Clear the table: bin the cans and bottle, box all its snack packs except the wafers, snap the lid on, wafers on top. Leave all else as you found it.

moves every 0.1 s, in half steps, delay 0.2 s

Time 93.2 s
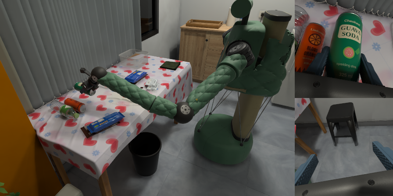C533 R724662766415550518521500598110e766702651 L393646502439568540555500583056e539652447

L512496497e497538530
L532498487e516526497
L553496473500502500500e538514462
L578498459500504500500e559512437
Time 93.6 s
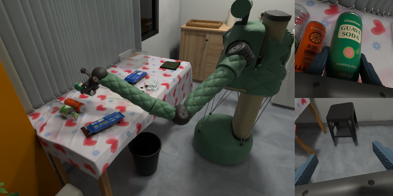C533 R724662766415550518520500598110e766702651 L396646501439568539554500584056e540660451

L593498454499504498500e573510426
L604500449499504498500e582504417
L605500450499504498500e587496417
L604500449499504498500e592490419
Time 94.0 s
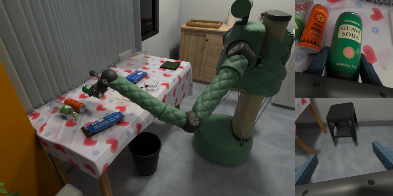C533 R724662765415550518521500598110e766702651 L414646491440569540556501583056e555662435

L599500451501504497500e591486426
L593502454501504497500e587484432
L589500458499504498500e579508456
L594498456499504498500e571556491
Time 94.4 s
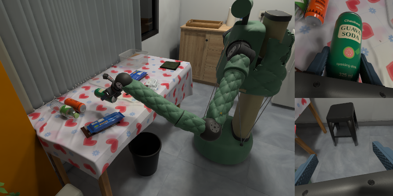C533 R724662765415550518521500598110e766702651 L434647481441569542558500582056e575660419

L599502451499504498500e571576506
L603506447499504498500e580558496
L605502446499504498500e586538486
L606500448499504498500e587534488
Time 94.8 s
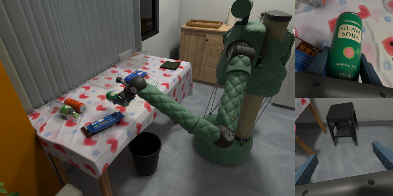C533 R724662766415550518521500598110e766702651 L454648470442570543560500580056e591672417

L605502450498504496500e582538496
L604502449498504496500e581540504
L602506450e579544509
L601514452499504498500e582546514
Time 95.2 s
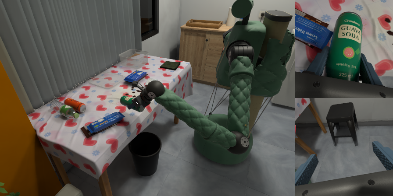C533 R724662766415550518521500598110e766702651 L477649459444571544562501578056e609680416

L603524456499504498500
L597538465499504498500
L592558474501506497500
L580576487
